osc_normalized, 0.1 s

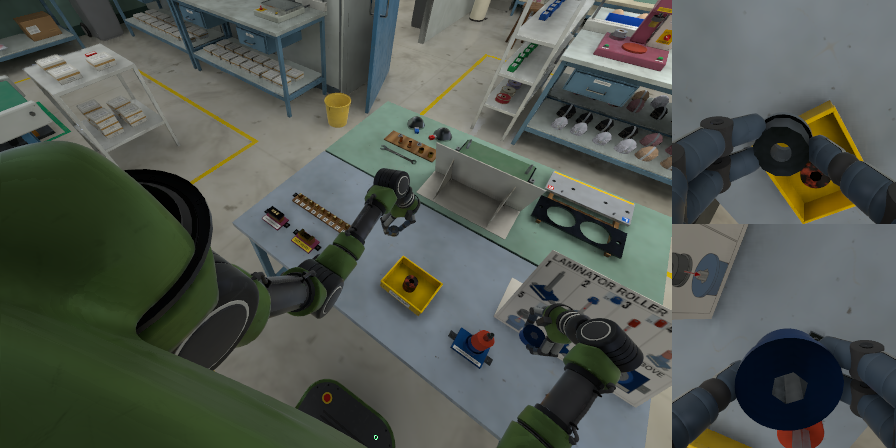R 562 -295 1028, 1 0 -100, -89 -46 -1, 39, tips 0 -27 144, 12 28 146, -12 30 147. L 647 179 1061, -7 6 -100, 71 -69 -9, 25, tips 0 22 145, 12 -20 146, -12 -21 146. Base. Camera 96 40 1826, 48 33 -81, 56 -83 0

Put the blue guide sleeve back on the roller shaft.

[-0.072, 0.121, 0.025, -0.002, -0.006, 0.081, 0.61, 0.000, 0.000, 0.000, 0.000, 0.000, 0.000, 0.000, 0.000, 0.000, 0.000, 0.000, 0.000, 0.000, 0.000, 0.000, 0.84, 0.000, 0.000, 0.000, 0.000, 0.000, 0.000, 0.000, 0.000, 0.000, 0.000, 0.000, 0.000]
